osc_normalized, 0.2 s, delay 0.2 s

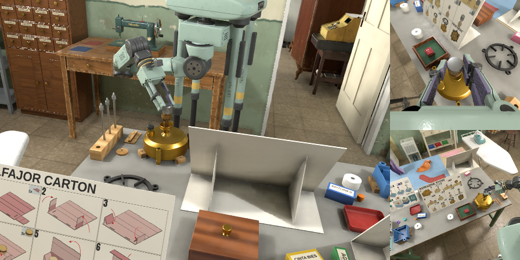R 603 29 998, 33 68 -65, 90 -44 0, 35. Base. Camera 1593 509 1485, -83 -30 -47, -38 92 7

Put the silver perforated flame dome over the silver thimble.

[-0.001, 0.002, -0.008, 0.000, 0.000, 0.000, 0.60, 0.000, 0.000, 0.000]
